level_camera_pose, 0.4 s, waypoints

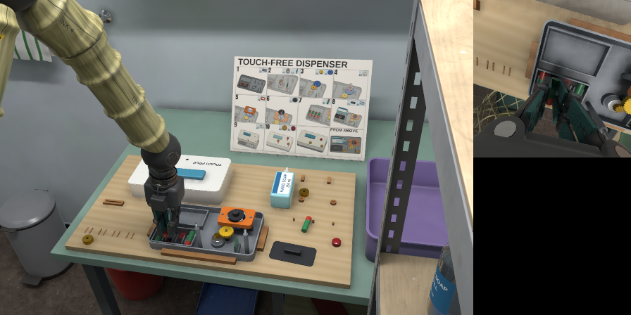R -234 794 812, -10 99 2, 97 11 -23, 14. Base. Camera 866, -5 59 80, 100 8 0
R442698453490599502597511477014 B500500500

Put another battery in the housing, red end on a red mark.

R441699453490599502597511477006
